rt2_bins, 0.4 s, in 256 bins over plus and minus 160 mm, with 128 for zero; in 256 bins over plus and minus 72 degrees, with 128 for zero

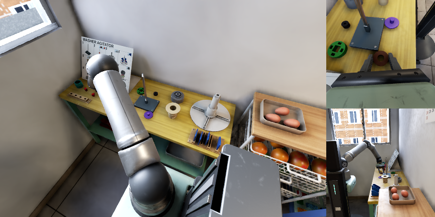R 403 -380 19, -68 -18 -71, -26 97 0, 45. Camera -37 80 712, 25 -58 -77, -92 -40 0

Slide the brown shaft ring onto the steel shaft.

0 127 128 163 128 128 128 162
